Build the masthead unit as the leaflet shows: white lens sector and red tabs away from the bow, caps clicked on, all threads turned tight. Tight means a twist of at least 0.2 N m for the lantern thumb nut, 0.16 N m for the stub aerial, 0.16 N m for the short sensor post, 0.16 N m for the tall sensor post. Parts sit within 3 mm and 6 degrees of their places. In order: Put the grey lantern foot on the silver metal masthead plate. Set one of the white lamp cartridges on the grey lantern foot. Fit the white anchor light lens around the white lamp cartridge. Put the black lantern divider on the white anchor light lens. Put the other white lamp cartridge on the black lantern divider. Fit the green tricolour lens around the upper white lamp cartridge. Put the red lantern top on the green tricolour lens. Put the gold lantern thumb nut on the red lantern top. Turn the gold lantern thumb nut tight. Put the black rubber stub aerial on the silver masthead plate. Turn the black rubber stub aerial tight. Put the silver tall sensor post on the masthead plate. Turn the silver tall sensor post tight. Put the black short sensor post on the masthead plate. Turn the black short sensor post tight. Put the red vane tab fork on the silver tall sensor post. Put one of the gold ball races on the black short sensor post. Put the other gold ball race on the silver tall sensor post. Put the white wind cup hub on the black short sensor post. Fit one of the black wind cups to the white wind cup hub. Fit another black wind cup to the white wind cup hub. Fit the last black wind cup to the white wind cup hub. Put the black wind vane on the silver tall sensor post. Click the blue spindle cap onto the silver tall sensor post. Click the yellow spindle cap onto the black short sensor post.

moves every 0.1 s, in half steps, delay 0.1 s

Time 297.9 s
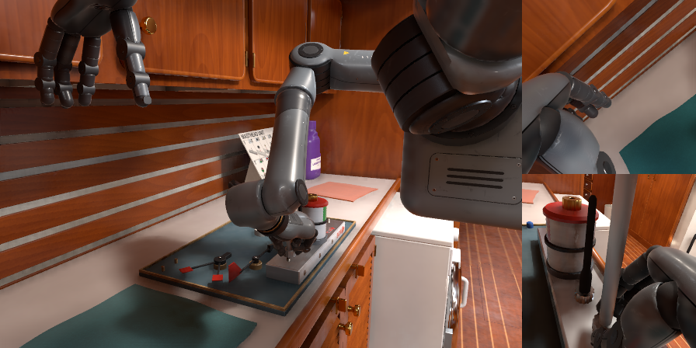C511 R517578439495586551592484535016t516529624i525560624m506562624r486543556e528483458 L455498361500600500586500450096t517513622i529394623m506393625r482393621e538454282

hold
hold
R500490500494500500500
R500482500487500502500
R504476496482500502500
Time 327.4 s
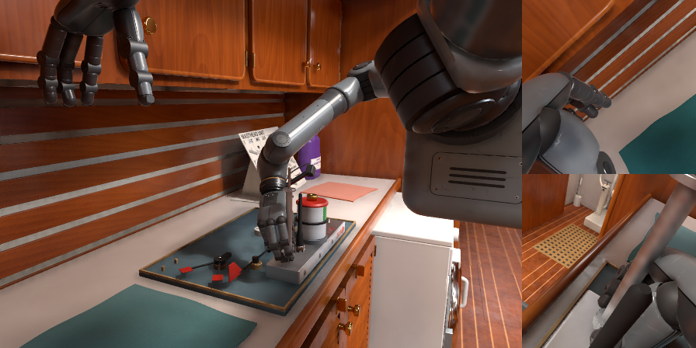C511 R516581440528595487473495404024t517527624i525567625m506568625r487540559e572488505 L456498361499600500586501450096t517513622i529394623m506393625r482393621e538454282

R497502492500376500500m500500499e396528438
R500498492503376500500e401518430
R504498493503378500500 Le501496501
R505498494503378500500r500500501
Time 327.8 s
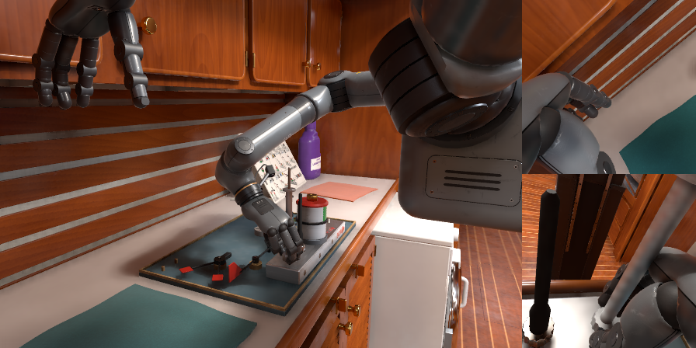C511 R515581439528595513558495418026t517526624i525568625m506568624r487540559e552495494 L455498361500600500586500450096t517513622i529394623m506393625r482393621e538455282

R505500494503376500500r500500504e438498428
R504502496503376500500r500500506e451488438 Le500502500
R504500498503378500500t500503500i500497500m500498501r500500507
R507500498503378500500t500504499i500498499m500499500r500500504e473476464
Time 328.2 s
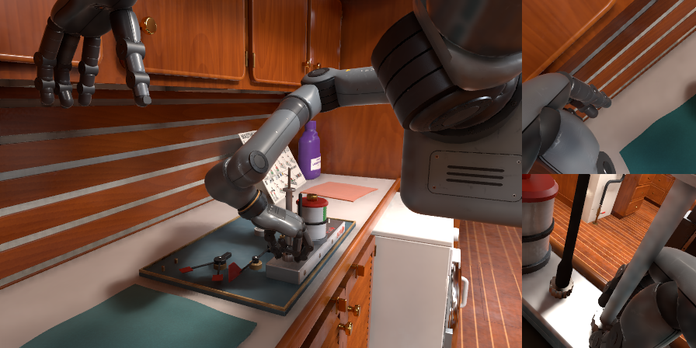C511 R516582439507595530600495493026t517526624i525568625m506568624r487540564e539494479 L455498361500600500586500450096t517513622i529394623m506393625r482393621e538453282

R506496500501392501500t501515496i499493498m500494498r500501500
R503498500501476501500t500502500i500498500m500498500r500500501
R499500501501566501500t501509498i500494499m500495499r500500499
R494500503500612500500t502518495i499491498m500493498r500500497e518522528
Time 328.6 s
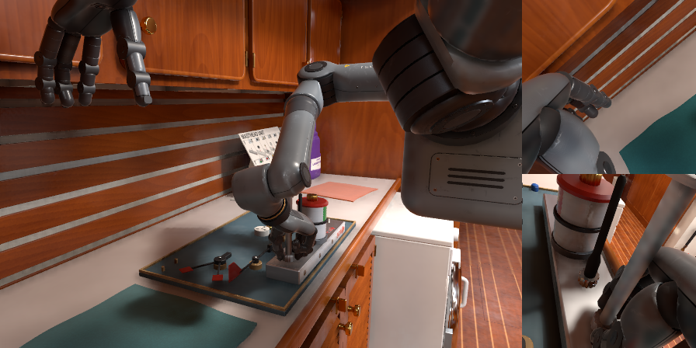C511 R516581439493595531594495534021t517528623i525566624m506565624r487540566e535491475 L456498360499600500586501450096t517513622i529394623m506393625r482393621e538454282

R493502504499620501500t503520494m500493497r500500497
R495502506499620501500t503516496m500495498r500500497e540508554
R497502509499622501500t503510498i499493499m500496499r500500497e550506561
R499500510499622501500t503507499i500495499m500498500e567502571
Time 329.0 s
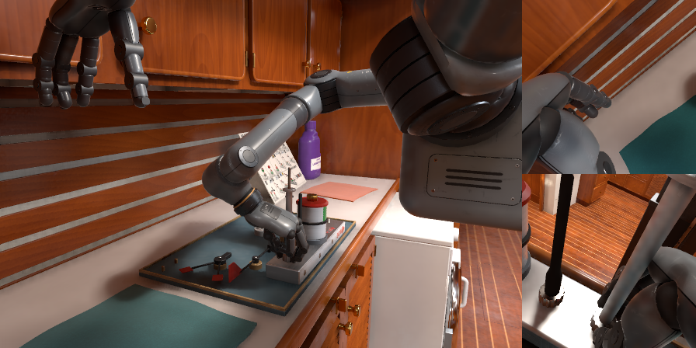C511 R515581439519595524586496449017t515530623i525565625m506563624r487540562e541495483 L455498360500600500586500450096t517513622i529394623m506393625r482393621e538454282

R500502508499622501500t503505499i500496499m500499500r500500497e580494575 Le500500500
R502502510499622501500t503504499i500497499
R505502510499622501500t502502500i500498500m500500499r500501499e604476570
R506502508499622501500t500501500i500499500m500499500r500500501e609464559
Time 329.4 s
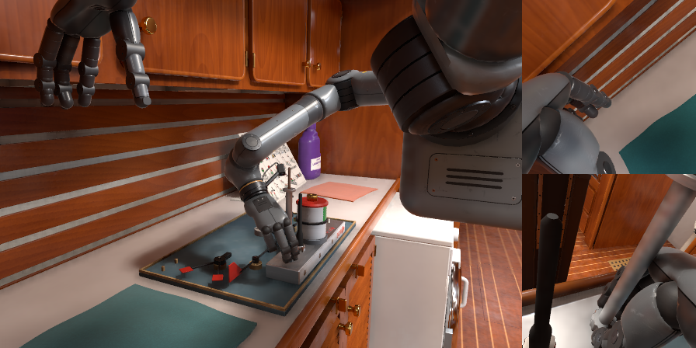C511 R515581439531595500514496401019t516529623i525566625m506563624r487540559e557494498 L455498361500600500586500450096t517513622i529394623m506393625r482393621e538454282

R506500508499604501500t499500500i500499500m500500501e593464541
R503500503499526501500t499499500i500501500m500501500e526490510
R500502497500442500500t500498500i500502500m500501500
R497502494501398499500t500497500i500502500m500501499e412534459
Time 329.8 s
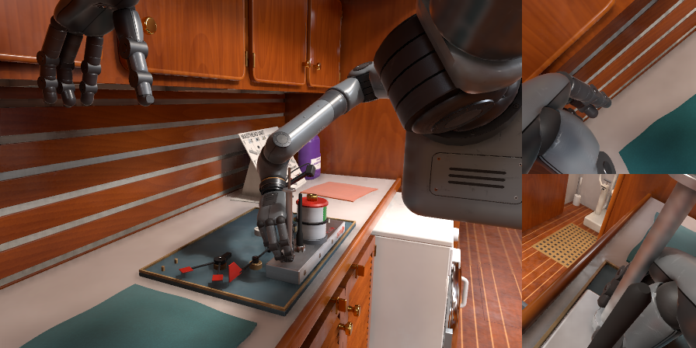C511 R516581440528595487472495404022t515528624i525568625m506566625r487540560e573488506 L456498361499600500586501450096t517513622i529394623m506393625r482393621e538454282

R496502493501390499500t500497500i500502500m500502500
R500500492501390499500e407518438
R505498491501388499500m500501500 Le500496500
R505498494503388500500
